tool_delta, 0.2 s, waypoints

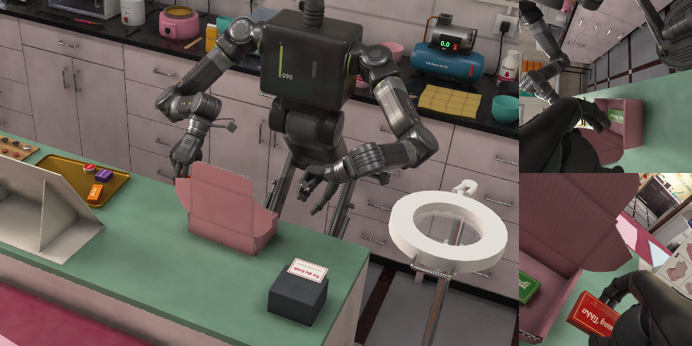R -150 1094 1633, -1 100 0, -51 0 -86, 40, tips 15 19 124, 24 73 125, 6 74 125, -10 43 56, -22 42 51. L 181 1018 1435, -50 83 -23, 35 -5 -94, 54, tips 15 -12 124, 24 -81 125, 6 -82 125, -10 -40 66, -21 -39 60. Camera 2005, 3 54 84, 100 -5 0

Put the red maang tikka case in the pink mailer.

R558500501501501496485t501517497i499491499m500492498r500500500l500500500 L500500500500500500499t500500500i500500500m500500500r500500500l500500500
